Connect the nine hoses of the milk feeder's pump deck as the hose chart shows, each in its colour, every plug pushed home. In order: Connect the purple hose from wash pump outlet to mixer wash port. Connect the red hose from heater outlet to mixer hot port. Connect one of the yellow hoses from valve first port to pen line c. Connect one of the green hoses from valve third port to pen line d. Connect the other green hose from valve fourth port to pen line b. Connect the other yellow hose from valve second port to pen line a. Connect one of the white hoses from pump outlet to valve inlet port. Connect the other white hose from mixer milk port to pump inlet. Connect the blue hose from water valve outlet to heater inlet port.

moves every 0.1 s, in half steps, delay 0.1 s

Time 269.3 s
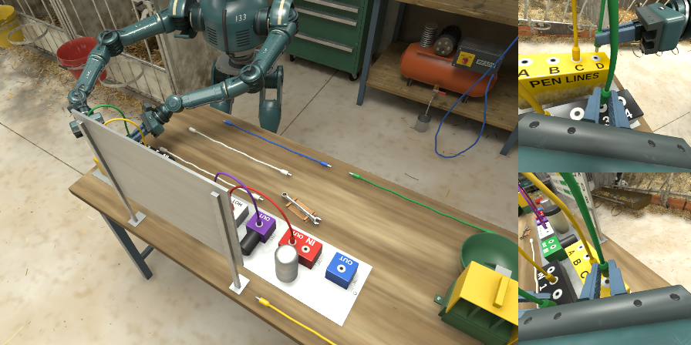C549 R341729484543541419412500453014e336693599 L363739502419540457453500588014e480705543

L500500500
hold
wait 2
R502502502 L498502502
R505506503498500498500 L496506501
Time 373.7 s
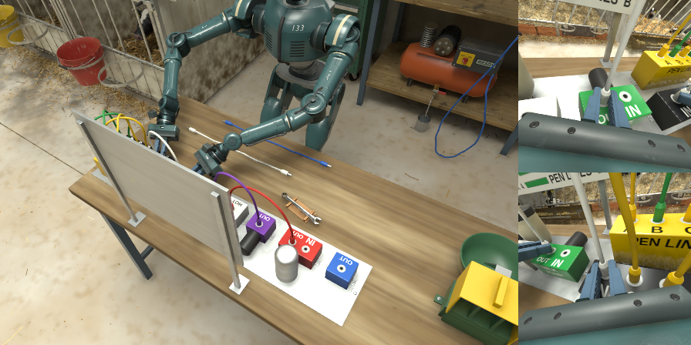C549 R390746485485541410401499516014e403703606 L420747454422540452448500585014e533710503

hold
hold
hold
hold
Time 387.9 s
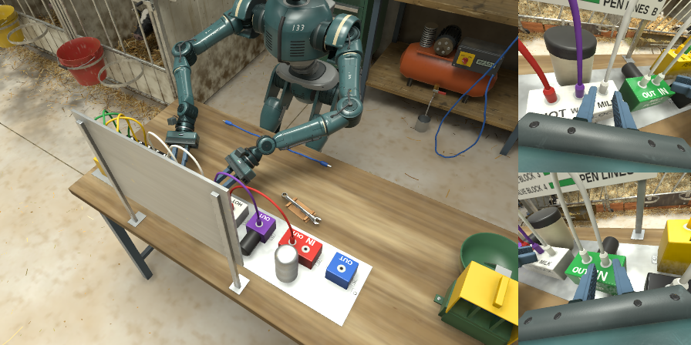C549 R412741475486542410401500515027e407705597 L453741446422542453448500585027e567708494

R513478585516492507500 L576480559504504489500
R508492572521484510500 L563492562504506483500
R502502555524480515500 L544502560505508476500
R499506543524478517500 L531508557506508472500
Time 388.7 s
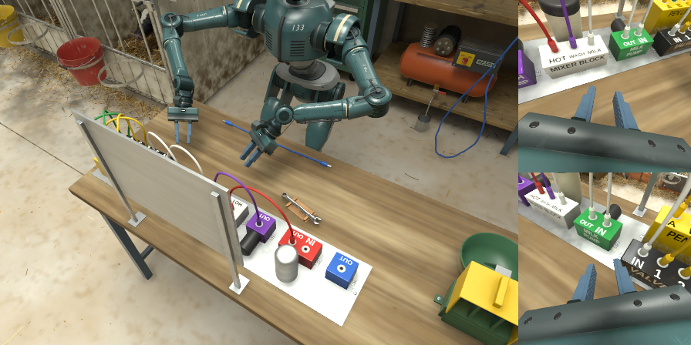C549 R413740500496567426404477484030e400682610 L473740471436569465458508591030e583696492

R498506539525478519500 L530506555506508472500
R498506539524476517500e503470503 L532506554506508472500
R498506539524476517500 L532506554508510472500
R498504539523478520500 L532506554508508472500
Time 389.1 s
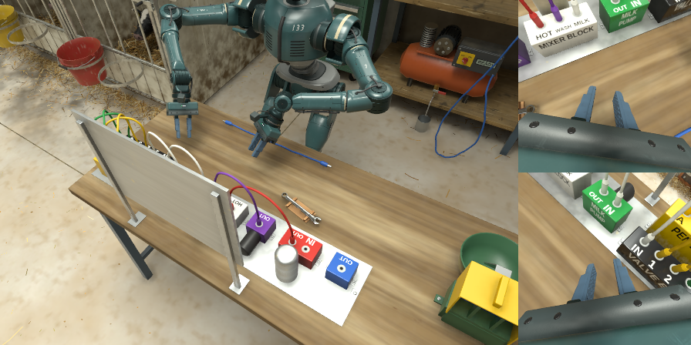C549 R413741508498579438412469463030e400676612 L480741484450582472467511594030e582692492

R496504540523478520500 L530506555506508472500
R494506540524478517500 L532506554506508472500
R496504540524478517500 L532504552506508472500e481480496
R496504540525476519500e502492500 L532504554506508472500e477478497
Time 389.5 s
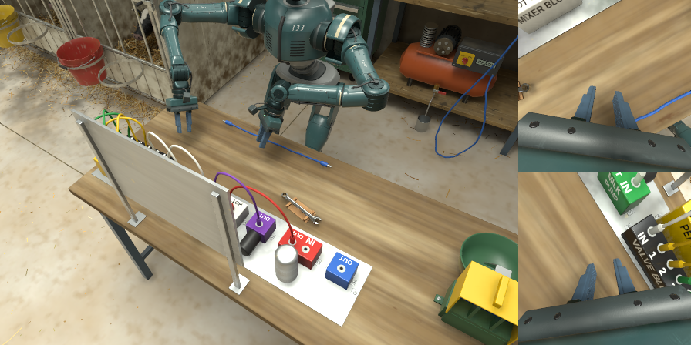C549 R412742516496587451423466446030e400673613 L486742495465591479474512596030e579689491

R496504540523476520500e504482501 L534504554506508472500
R494504540523478520500 L534504554506508472500
R494502540524478517500 L534502552507508474500
R494502540524478517500 L532502554506508472500
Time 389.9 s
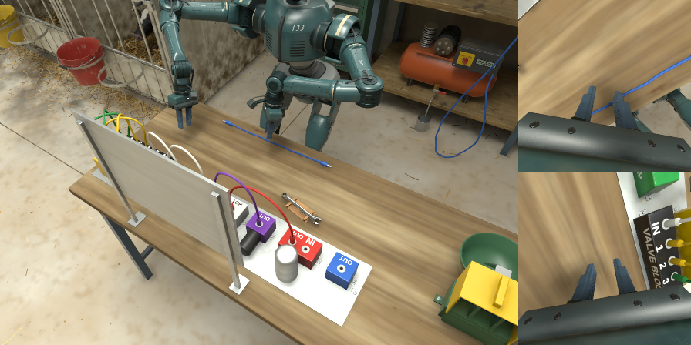C549 R411742525490593465440467428030e401669614 L493743507483597485483512598030e574686491

R494502538523478520500 L532502552506508472500
R494502540523478520500 L534502552506508472500
R494502540525478519500 L534502554506508472500
R494502540524478517500 L532500554506508472500
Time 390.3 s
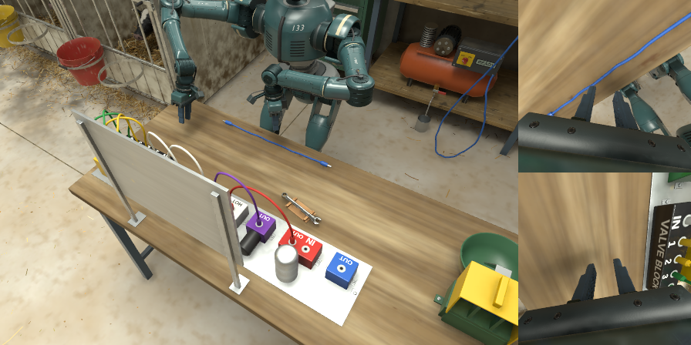C549 R410743534481596480458473413030e402666613 L500743519503599490491510599030e567684491

R494502538524478517500 L534500552507508474500
R494500540525478519500e500500498 L534500554509508474500e460494507
R494500540523478520500e498504500 L534500552508508472500
R494500538522478518500 L532500550506508472500
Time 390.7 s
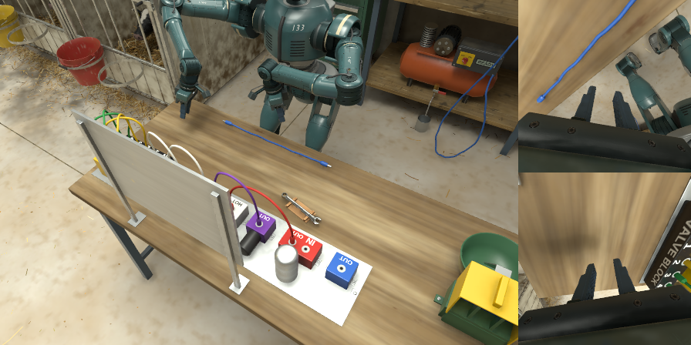C549 R409743543470595493476485404030e403665613 L507743531523597495499505600030e558683492

R493500534522480516500 L529500547505508474500e457496509
R496500528517484513500e500506498 L525498540504506481500e463486510
R496500521512488510500e494514501 L519498529505504485500e476482511
R497500513508492507500e496510501 L512500518504502491500e487488507
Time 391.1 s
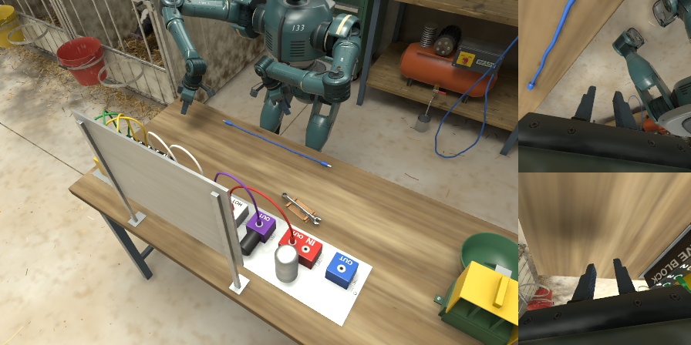C549 R407743550460592501491497400030e403664612 L513743540539592497505501600030e549682494

R499500504
hold
L498498498500500500500
R500500500
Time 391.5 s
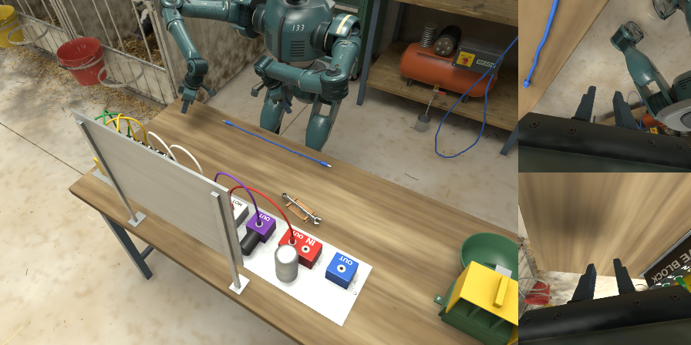C549 R407743551458591502494500400030e402666613 L514743542541591498506500600030e547680495

L500500500
B500501499
B500503498
B501506495
B501510492
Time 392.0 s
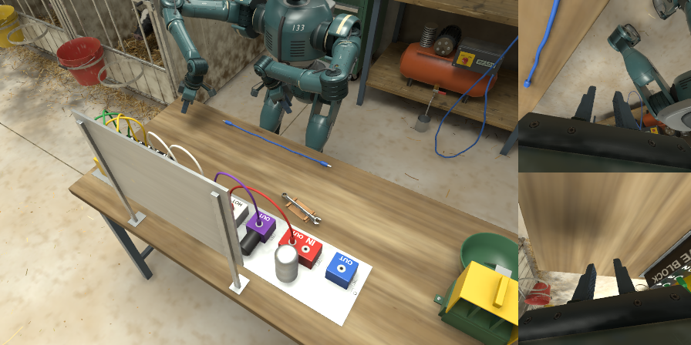C549 R407743551458591502493499400030e403666613 L514743542541591498506500600030e547680494

B501514489
B500517487
B500520485
B501522483
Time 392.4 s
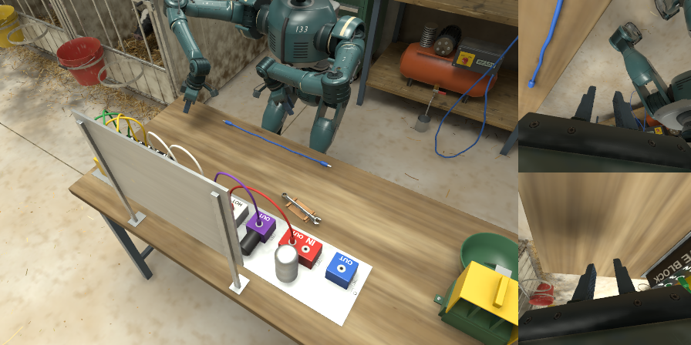C549 R411743551458591504490499401030e409666614 L517743538541591496510500600030e548680489

B502525480
B502528478
B501530476
B501532475
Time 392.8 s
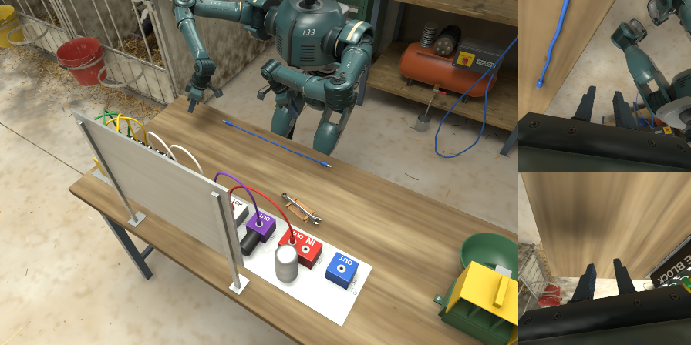C549 R415743552458591506484499401030e416666614 L521743533541591494515500599030e549680483

B502534474
B502535473
B502536471
B502537470
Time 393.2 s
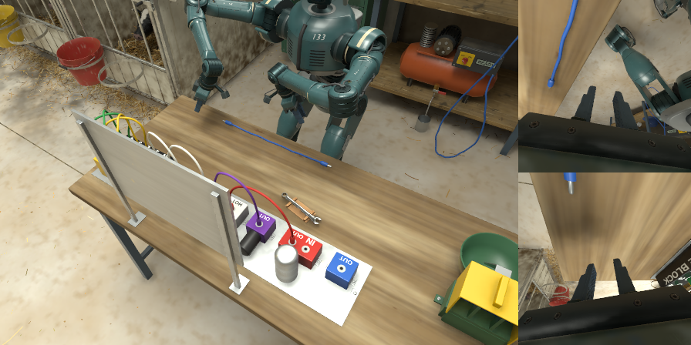C549 R423743552459591509477499403030e429666614 L527743525541591491523500597030e551680472

B503538470
B503539470
R500500500502500500500 B502539470
B502538470
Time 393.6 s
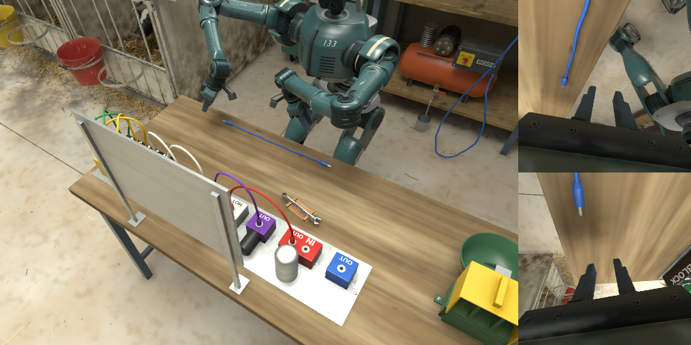C549 R431743551460591513468499405030e443666613 L532743515539591487532500595030e551680461

B502537470
B502537471
B502536472
B502534473
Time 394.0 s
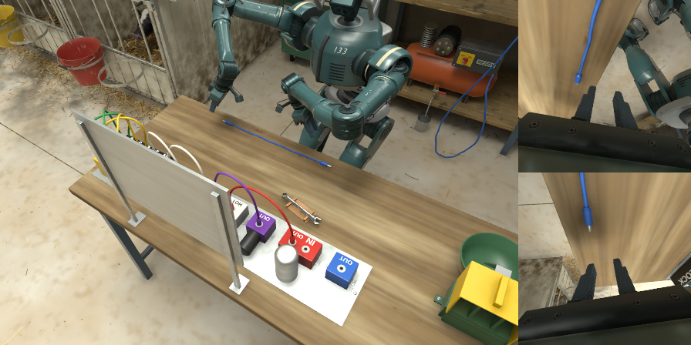C549 R440743550462591518458500409030e459666609 L537743504538591483541500591030e550680446

B502532475
B502530477
B501528478
B501526480
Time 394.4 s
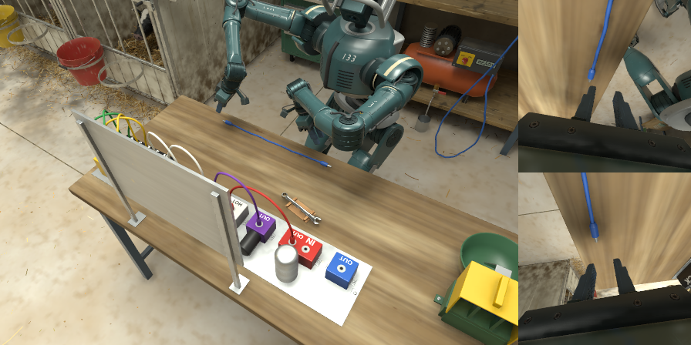C549 R447743548463591521452500413030e470666606 L540743495537591480548500588030e549680437

B501524481
B501520484
B501517487
B501514489
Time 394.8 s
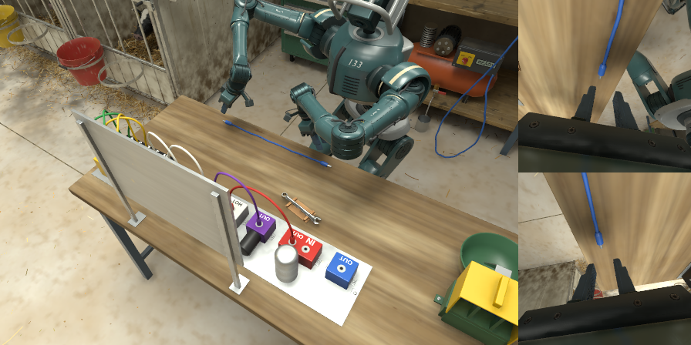C549 R452743547464591523447500415030e477666603 L541743488535591479553500585030e547680430

B500511491
B500507494
B500504497
hold
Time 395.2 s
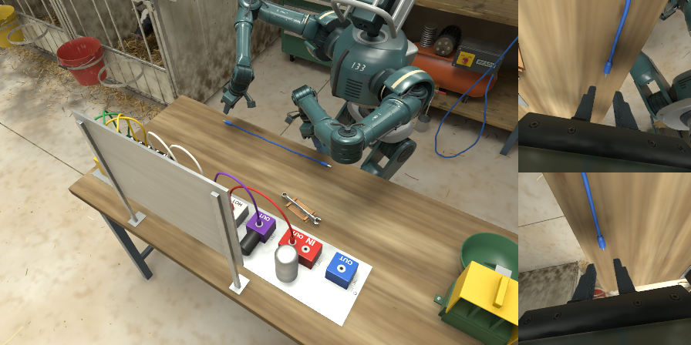C549 R454743546465591523445500417030e480666602 L542743486535591478555500584030e547680428

hold
hold
R497522503 L502522500
R493544506500502500500 L502544502
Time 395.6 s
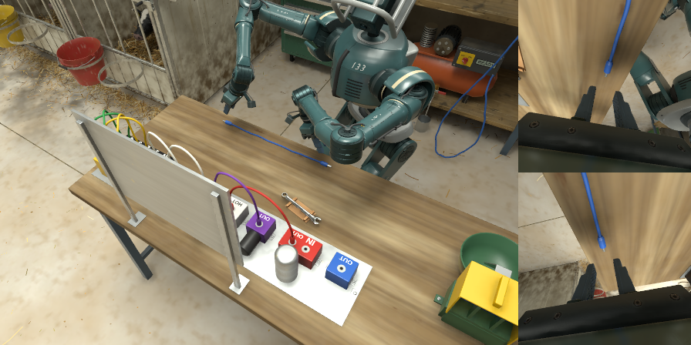C549 R453743546465591523445500417030e480666602 L542743486535591478555500584030e547680428

R492558508 L504558501
R492560508e491536496 L504560501
R495554505500502500500e490546502 L502556502
R498546502 L500546500
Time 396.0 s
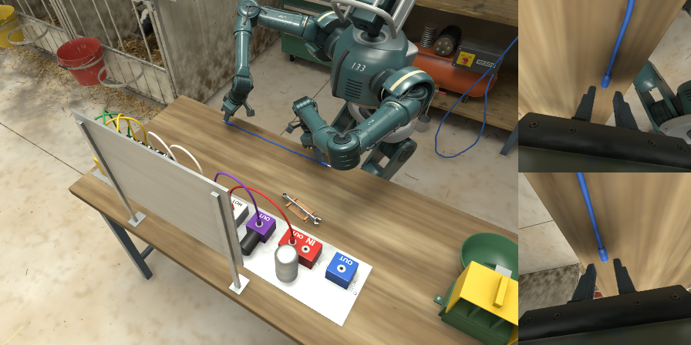C549 R452756548465591524444501417030e478672601 L543756486535591477555500584030e546687429

R500538502 L500538500500500500500
R500530500 L502530500
R500516500 L500516500
R500506500
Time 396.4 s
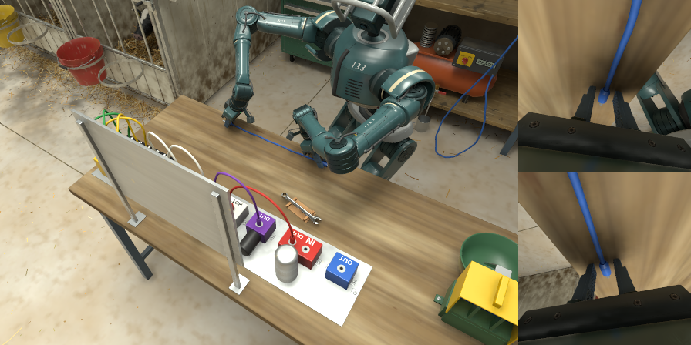C549 R452763548466591524443500418030e477678600 L543764485535591477555500584030e545692430

R500502500
hold
R500502500500500500470 L500500500500500500470
hold
hold
